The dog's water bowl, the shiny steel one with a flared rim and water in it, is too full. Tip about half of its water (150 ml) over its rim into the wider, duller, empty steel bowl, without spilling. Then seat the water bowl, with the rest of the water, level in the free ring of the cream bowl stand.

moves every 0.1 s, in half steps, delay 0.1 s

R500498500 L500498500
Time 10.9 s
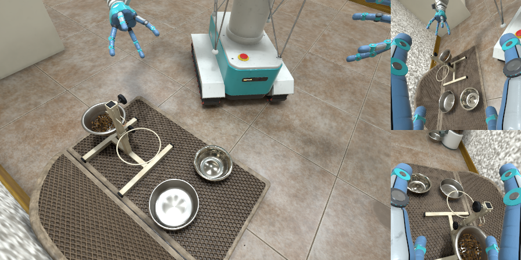C554 R459592397543537418411530467126t500427623i572500623m500572623r428500623e464549503 L601558370411533530531496595126t500573623i573500623m500427623r427500623e679552419

R499502502e508510499 L500504500e492514501
R500512503e519526497 L499512502e482536505
R502518501e523534494 L499518502e481546503
R500510500e519530494 L500510500e484534501
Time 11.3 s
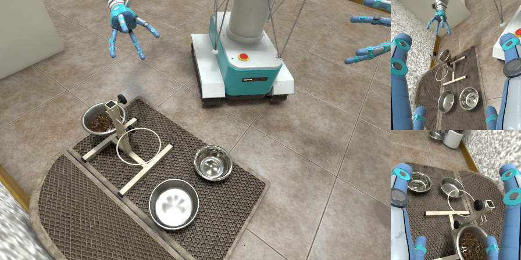C554 R459595397543537418411531467126t500427623i572500623m500572623r428500623e467553502 L601561370410533530531496595126t500573623i573500623m500427623r427500623e676559420

R498500499e513516495 L500498500e490516500
hold
R500498500
hold
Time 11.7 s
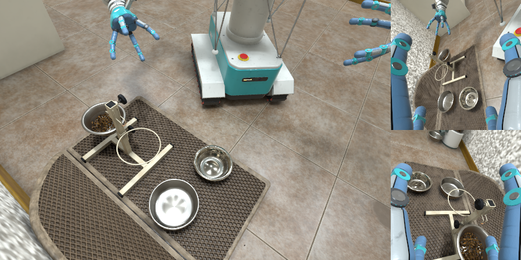C554 R458596397543537418411530467126t500427623i572500623m500572623r428500623e469556502 L601561370411533530531496595126t500573623i573500623m500427623r427500623e675561420

hold
Rt500502500m500497500
Rt500517505m500484505
Rt500529507m500483505
Rt500529505m500484503
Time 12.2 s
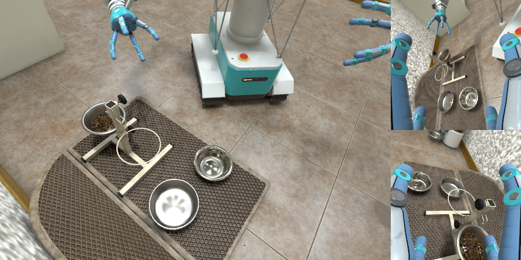C554 R459596397543537418411531467124t500431624i572500623m500568624r428500623e469556502 L601561370411533530531496595126t500573623i573500623m500427623r427500623e675561420

Rt500529502
Rt500529498m500494500
Rt500528495m500494499
Rt500525493m500494499
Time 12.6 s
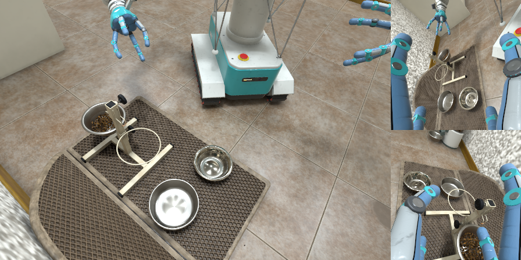C554 R459596397543537418411531467071t500469630i572500623m500553627r428500623e469556502 L601561370411533530531496595126t500573623i573500623m500427623r427500623e675561420

Rt500515495m500494499
Rm500494499
Rm500494499
Rm500494498
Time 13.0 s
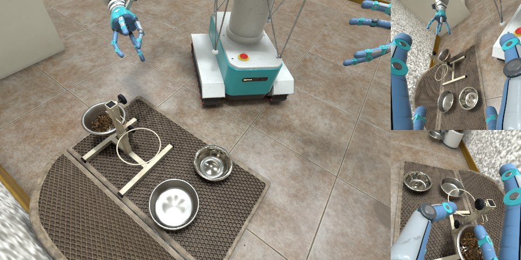C554 R459596397543537418411530467040t500492623i572500623m500546626r428500623e469556502 L601561370411533530531496595126t500573623i573500623m500427623r427500623e675561420

Rm500495498
Rm500495498
R500496500
hold
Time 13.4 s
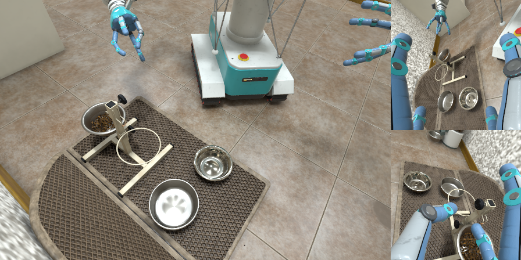C554 R459596397543537418411530467032t500493623i572500623m500539624r428500623e469556502 L601561370411533530531496595126t500573623i573500623m500427623r427500623e675561420

R500496503
hold
hold
hold
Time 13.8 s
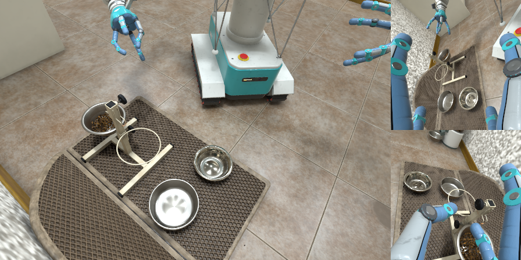C554 R459595397543537418411530467031t500493623i572500623m500537624r428500623e469555502 L601561370411533530531496595126t500573623i573500623m500427623r427500623e675561420

R500498500
R504504498499498504500
R508516496500494510500
R513528495500490514500
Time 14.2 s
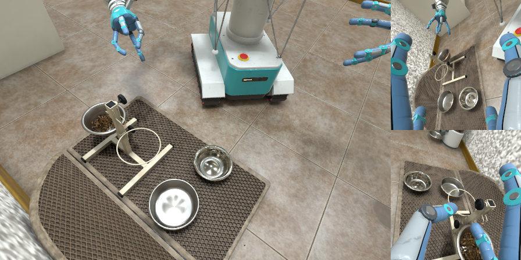C554 R459596397543537418411529466031t500493623i572500623m500537624r428500623e469556502 L601561370411533530531496595126t500573623i573500623m500427623r427500623e675561420

R522540493500486522500
R527552492499482529500e508522481
R534562490498476535500e509526477
R541570490497470539500e508528471
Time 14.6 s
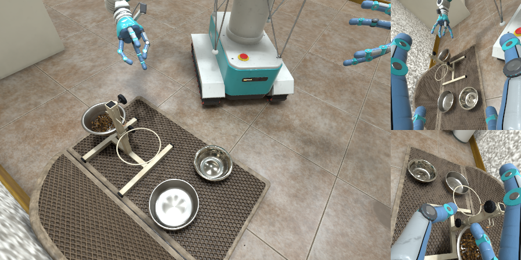C554 R464607395545546423412512454031t500493623i572500623m500537624r428500623e470560497 L601561370411533530531496595126t500573623i573500623m500427623r427500623e675561420

R547578489498464545500e507530469
R554582489494456550500e508532464
R560586488492450553500e509532460
R562586487490444556500e511532456
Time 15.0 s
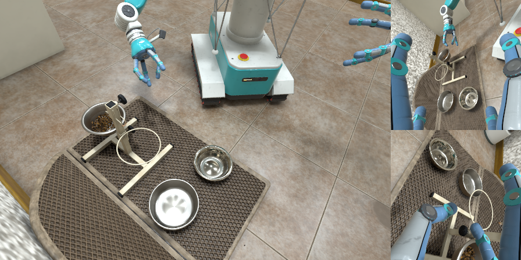C554 R474623393548558434427485434031t500493623i572500623m500537624r428500623e471566492 L601562370411533530531496595126t500573623i573500623m500427623r427500623e675561420

R565586487488436560500e513534450
R568584487486428561500e515534447
R569578485485420563500e516534445
R566570483483416563500e517532444
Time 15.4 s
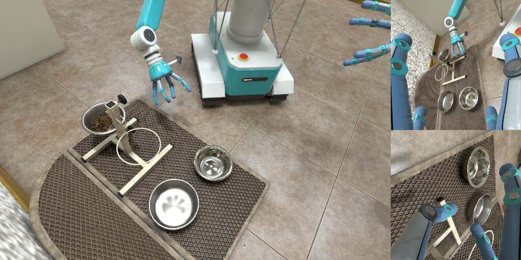C554 R489643390547574451479455413031t500493623i572500623m500537624r428500623e474573481 L601561370411533530531496595126t500573623i573500623m500427623r427500623e675560420

R564564479477410564500e520528443
R559556475475406563500e521524442
R554546472475404563500e522522440
R550536464475402563500e524520441
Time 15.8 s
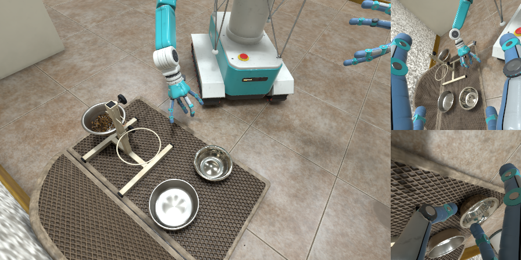C554 R503658386535587466558451435031t500493623i572500623m500537624r428500623e478579469 L601561370411533530531496595126t500573623i573500623m500427623r427500623e675560420

R547526457475402563500e524518441
R542516454474404562500e523514446
R538504449472406561500e521510449
R538496446475410560500e523508450
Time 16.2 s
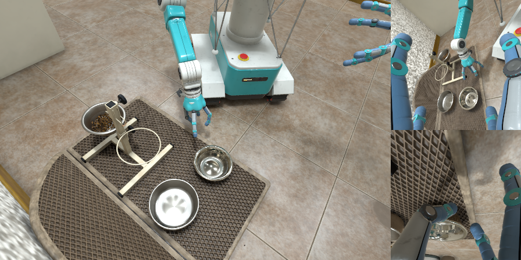C554 R514665376513593467599491514031t500493623i572500623m500537624r428500623e485583453 L601561370411533530531496595126t500573623i573500623m500427623r427500623e675560420

R535490446477418557500e523506453
R535484446477424554500e520504458
R534478448477430550500e518504461
R533476452480438547500e517502465
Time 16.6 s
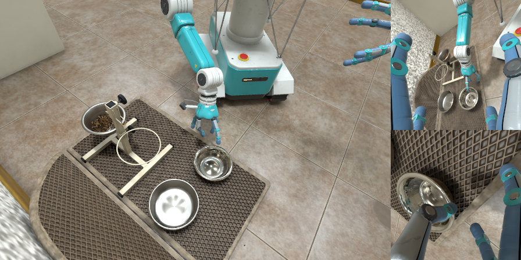C554 R521663363498588453566536565031t500493623i572500623m500537624r428500623e489584444 L601561370411533530531496595126t500573623i573500623m500427623r427500623e675561420

R529476459483448542500e516500470
R527478465485458536500e513500475
R522480472487466530500e511500481
R517482480490474522500e508500486
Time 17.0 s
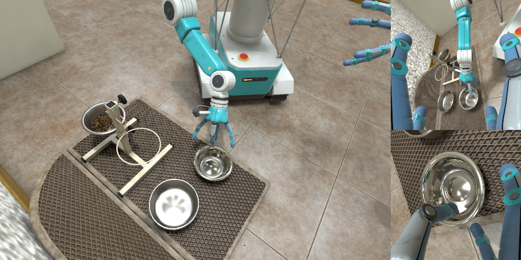C554 R527659355493581442528558577031t500493623i572500623m500537624r428500623e491585439 L601561370411533530531496595126t500573623i573500623m500427623r427500623e675561420

R512486486492482514500e504498491
R505492493497492508500
R502496497499498502500
R500498500
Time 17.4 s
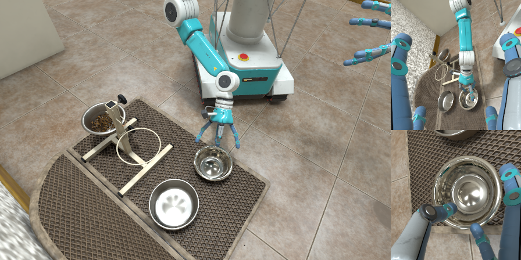C554 R530656351492577436509564576031t500493623i572500623m500537624r428500623e493584437 L601561370411533530531496595126t500573623i573500623m500427623r427500623e675560420

hold
hold
R500500507
R501502513
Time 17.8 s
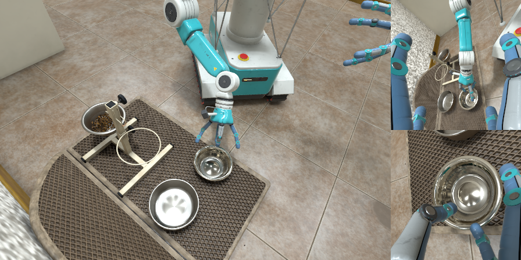C554 R530656351492577436509564576031t500493623i572500623m500537624r428500623e492584437 L601561370411533530531496595126t500573623i573500623m500427623r427500623e675560420

R502510521
R501516523
R500524522
R501532513
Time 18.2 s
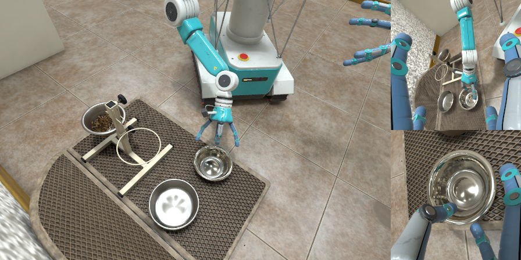C554 R530659355492577436510564576031t500493623i572500623m500537624r428500623e493585439 L601561370411533530531496595126t500573623i573500623m500427623r427500623e675560420

R499538502
R498542489
R497542481
R496538478
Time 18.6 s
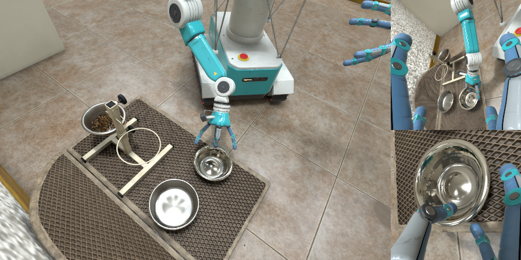C554 R530668356492577436509564576031t500493623i572500623m500537624r428500623e497584436 L601561370411533530531496595126t500573623i573500623m500427623r427500623e675560420

R498528479
R497518483
R497508490
hold
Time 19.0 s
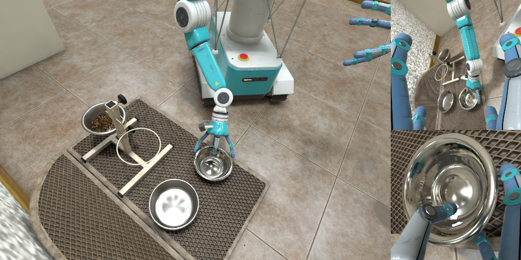C554 R529675351492577436509564576031t500493623i572500623m500537624r428500623e503583427 L601561370411533530531496595126t500573623i573500623m500427623r427500623e675560420

hold
hold
hold
Rt500517487i497500500m500491501r503500500
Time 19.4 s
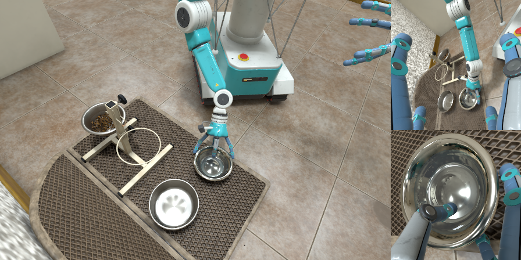C554 R529675351492577436509564576031t500493623i572500623m500537624r428500623e503583427 L601561370411533530531496595126t500573623i573500623m500427623r427500623e675560420

Rt500525477i494500501m500493502r506500501
Rt500522478i493500501m500493502r507500501
Ri492500501m500493501r508500501
Rt500510487i492500501m500493501r509500501
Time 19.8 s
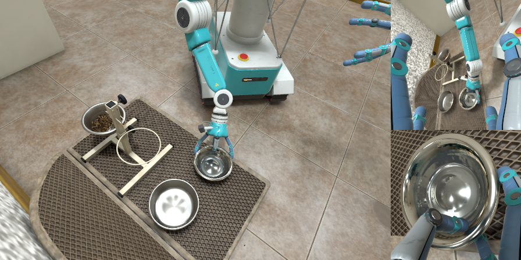C554 R529675351492577436509564576007t500512607i567500624m500533626r432500624e503583427 L601561370411533530531496595126t500573623i573500623m500427623r427500623e675560420

Rt500512485i490500501m500493501r511500502
Ri487500501m500493501r515500502
Ri484500503m500491501r518500503
Ri482500503m500490500
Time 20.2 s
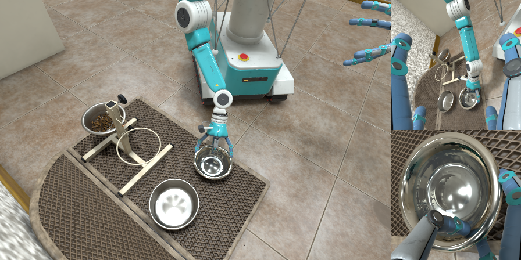C554 R529675351492577437509564576006t500514606i564500624m500534628r435500624e503583426 L601561370411533530531496595126t500573623i573500623m500427623r427500623e675560420

Ri482500502
hold
hold
hold
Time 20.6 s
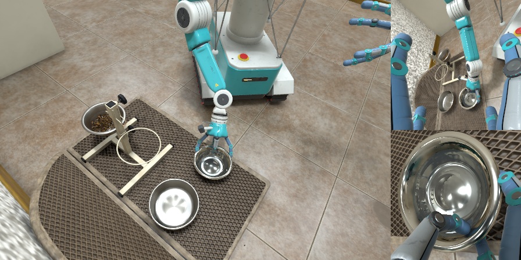C554 R529676351492577437509564576006t500514607i562500624m500533629r436500624e503583426 L601561370411533530531496595126t500573623i573500623m500427623r427500623e675560420

hold
R503492500
hold
hold
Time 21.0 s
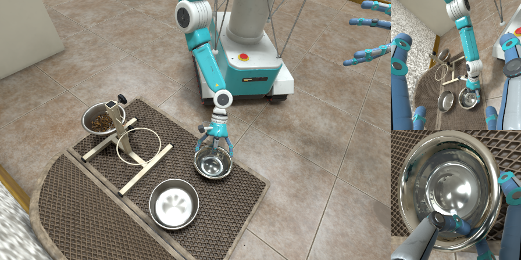C554 R529675351492577437509564576005t500514607i562500624m500533629r436500624e503583426 L601561370411533530531496595126t500573623i573500623m500427623r427500623e675560420

hold
R499490502
R499484502
R499478502
